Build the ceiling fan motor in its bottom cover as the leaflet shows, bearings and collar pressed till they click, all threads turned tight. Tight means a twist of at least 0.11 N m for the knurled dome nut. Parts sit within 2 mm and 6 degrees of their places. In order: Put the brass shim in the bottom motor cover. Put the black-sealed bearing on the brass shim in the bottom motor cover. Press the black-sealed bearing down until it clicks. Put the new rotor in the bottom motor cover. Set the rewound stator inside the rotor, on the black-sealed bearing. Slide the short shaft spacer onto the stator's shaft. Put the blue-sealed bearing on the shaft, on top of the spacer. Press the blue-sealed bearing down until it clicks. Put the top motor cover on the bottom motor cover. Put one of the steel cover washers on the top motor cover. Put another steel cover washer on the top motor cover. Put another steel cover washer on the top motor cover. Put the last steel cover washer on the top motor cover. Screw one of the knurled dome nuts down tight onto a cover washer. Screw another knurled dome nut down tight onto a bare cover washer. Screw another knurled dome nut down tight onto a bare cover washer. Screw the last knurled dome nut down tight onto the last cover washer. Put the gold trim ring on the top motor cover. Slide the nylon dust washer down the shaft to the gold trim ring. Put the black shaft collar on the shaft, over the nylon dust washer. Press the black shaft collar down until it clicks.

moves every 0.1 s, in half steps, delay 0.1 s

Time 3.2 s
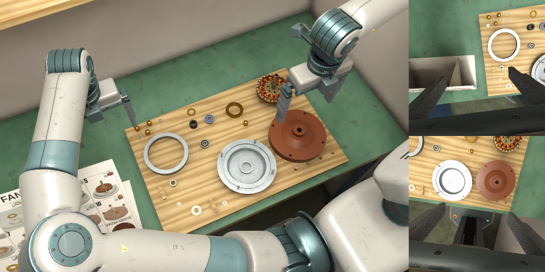C563 R556699371500600500591500541128e628633414 L432705357500600500591500542128e444637273

Re491468516 Le486464502
Re491468516 Le486464502
Re489468514 Le486464502
R504500498e489470514 Le488466503
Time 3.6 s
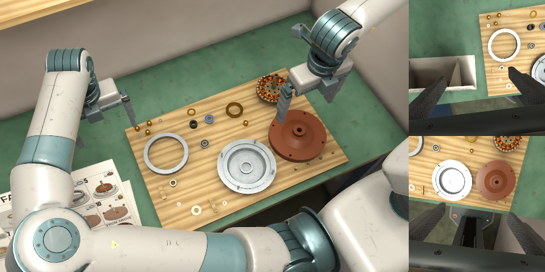C563 R556700371500600500591500541128e627628417 L432705357500600500591500542128e442631273

Re490474513 Le490468503
Re492478511 Le490472503
R503500500e494482508 Le493478502
Re495486506 L503498500
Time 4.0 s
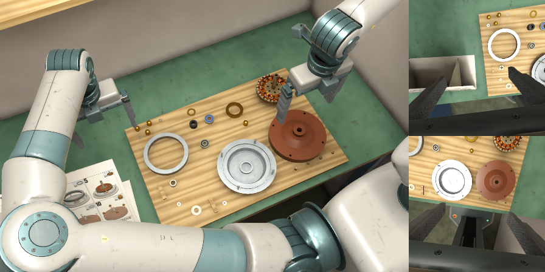C563 R556700371500600500591500541128e625624418 L432705357500600500591500542128e440626274

L502498497
hold
hold
hold
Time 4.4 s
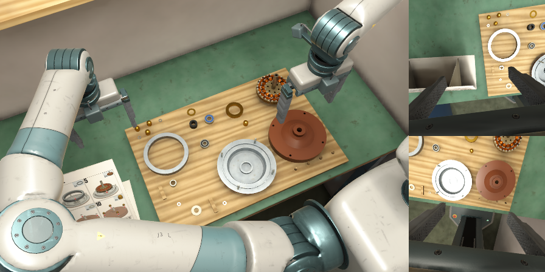C563 R556700371500600500591500541128e624622419 L432705357500600500591500542128e439624274

hold
L502500497
L502500487
L505502474500498500500
L504502458497496500500
L508504443497494500500
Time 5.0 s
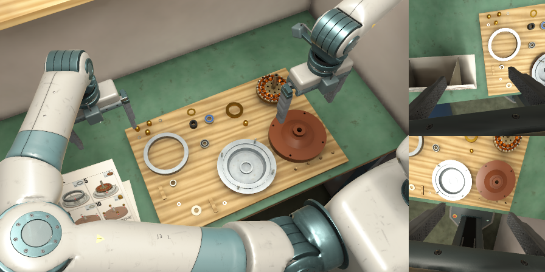C563 R556699371500600500591500541128e624622419 L432705356500600500591500542128e439624272

L511508433497494500500
L516512422498492499500
L521518416497494498500
L528522413497494498500
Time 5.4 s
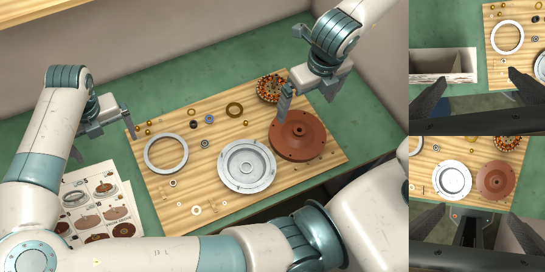C563 R556699371500600500591500541128e625622419 L433706346500600499589500545128e438628263

L534528415
L542532421497498498500
L547536428
L550536437e489574444
